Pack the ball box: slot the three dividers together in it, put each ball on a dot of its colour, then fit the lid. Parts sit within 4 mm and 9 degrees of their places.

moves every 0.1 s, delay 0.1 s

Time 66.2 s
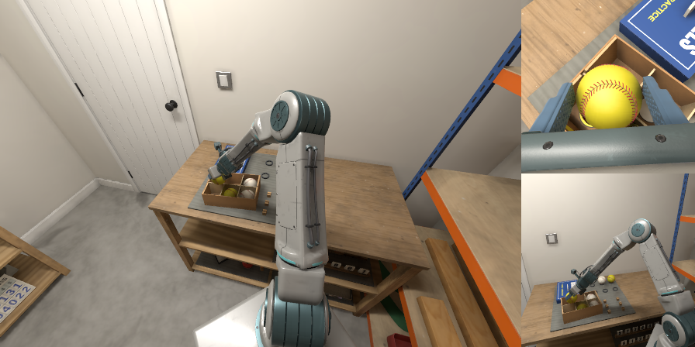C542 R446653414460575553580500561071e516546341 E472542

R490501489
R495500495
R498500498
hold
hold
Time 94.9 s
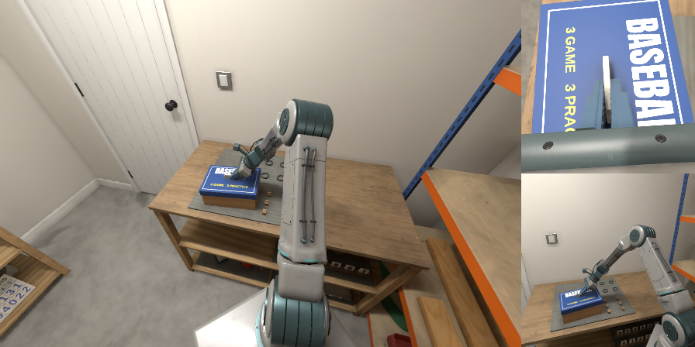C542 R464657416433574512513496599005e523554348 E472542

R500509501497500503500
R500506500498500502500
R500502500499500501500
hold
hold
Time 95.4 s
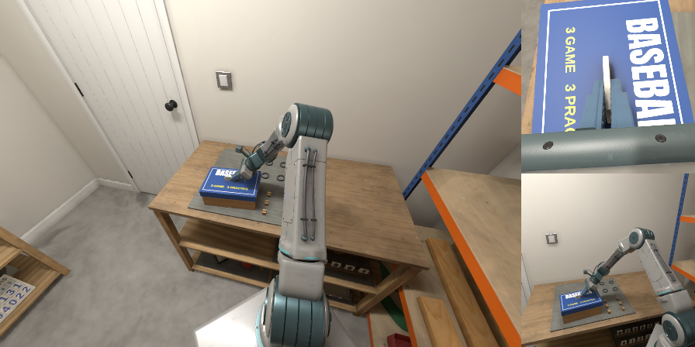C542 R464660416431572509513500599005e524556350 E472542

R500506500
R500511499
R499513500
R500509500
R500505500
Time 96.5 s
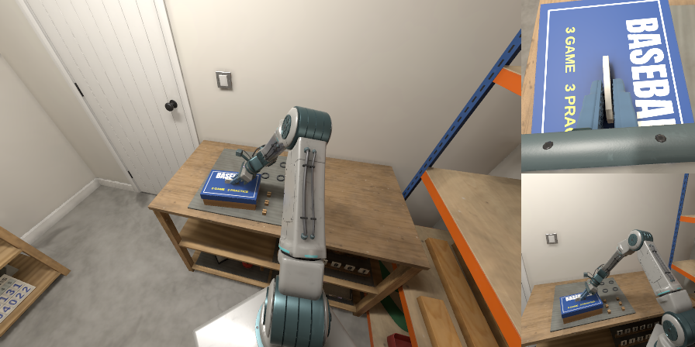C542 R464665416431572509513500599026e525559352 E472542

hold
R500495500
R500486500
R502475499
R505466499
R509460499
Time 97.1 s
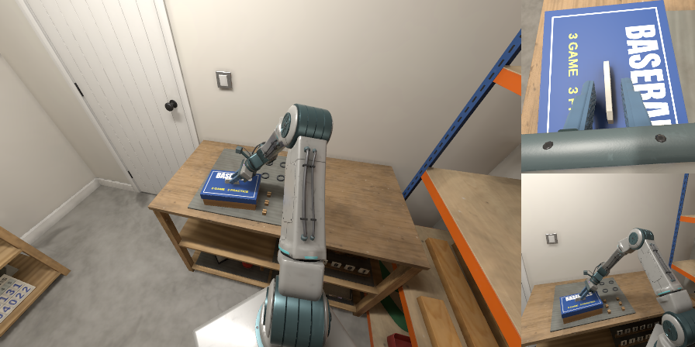C542 R465658416431572509513500599026e524554348 E472542

R513458498
R515461498
R513467498
R510475499
R508482500
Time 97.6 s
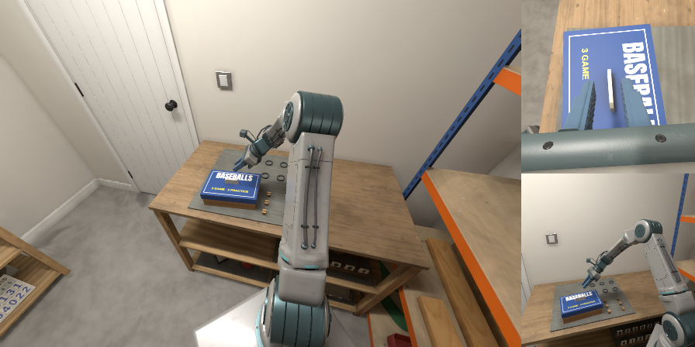C542 R471638415431572509513500599026e524544338 E472542

R505489500e505496495
R502495500
hold
hold
hold
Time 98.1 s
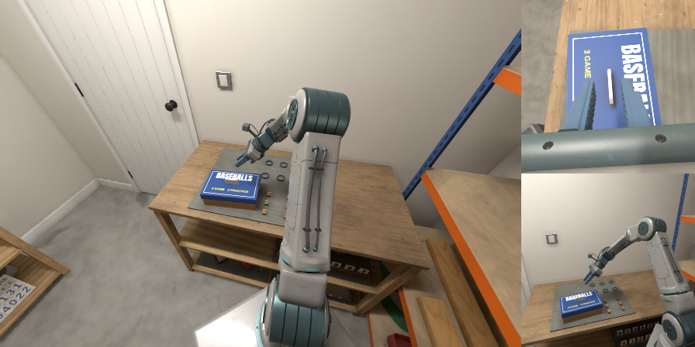C542 R473634415431572509513500599026e525543337 E472542

hold
hold
hold
hold
hold
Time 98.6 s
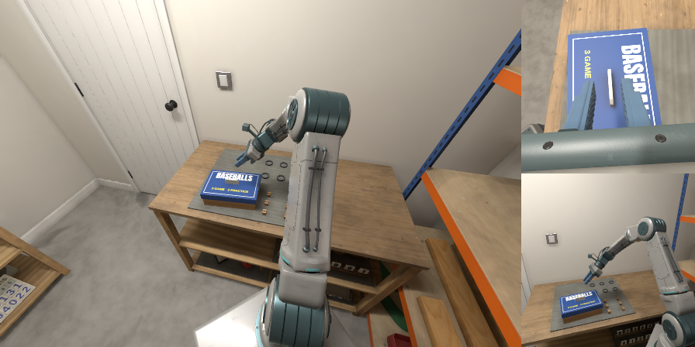C542 R473635415431572509513500599026e525544337 E472542

hold
hold
hold
hold
hold
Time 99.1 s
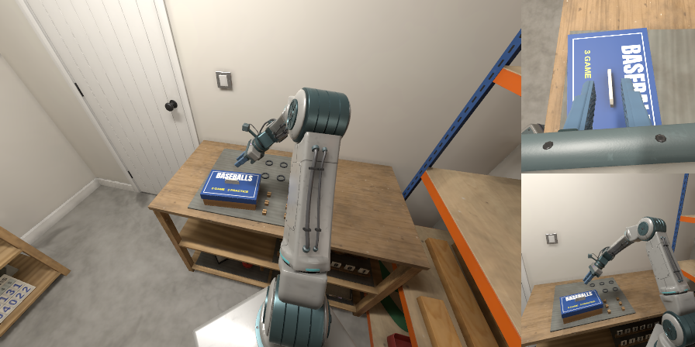C542 R473635415431572509513500599026e525544337 E472542

done
